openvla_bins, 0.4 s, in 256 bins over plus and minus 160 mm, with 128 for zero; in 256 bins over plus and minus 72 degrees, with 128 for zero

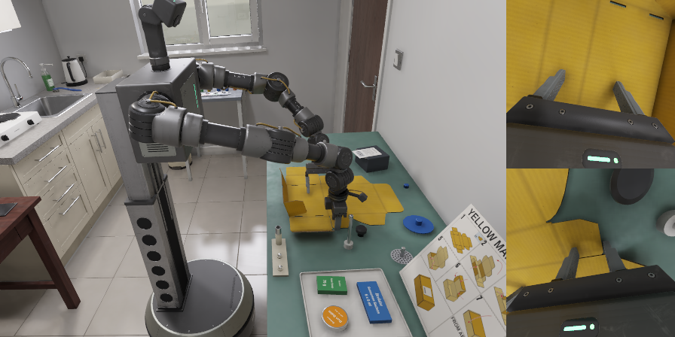R 313 202 1238, 9 82 56, -4 57 -82, 46. L 289 95 1420, 4 100 0, -100 4 7, 89. Base. Camera 829, -7 -86 -50

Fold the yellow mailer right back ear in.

128 119 126 134 127 128 103 128 128 128 128 128 128 209 128 128 128
